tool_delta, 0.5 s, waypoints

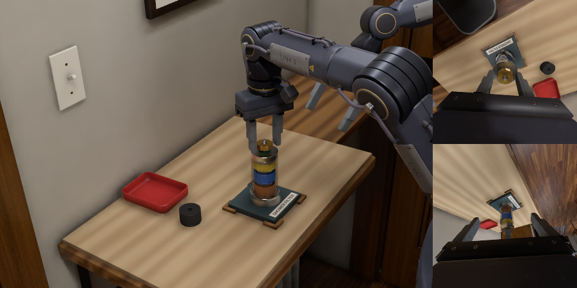R 216 574 1110, -49 83 -24, 44 0 -90, 110. L 74 595 1037, 1 100 0, -91 0 -41, 46. Camera 1627, -2 50 87, 100 5 0

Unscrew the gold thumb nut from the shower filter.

R500500500500500500500 L500500501500499497478
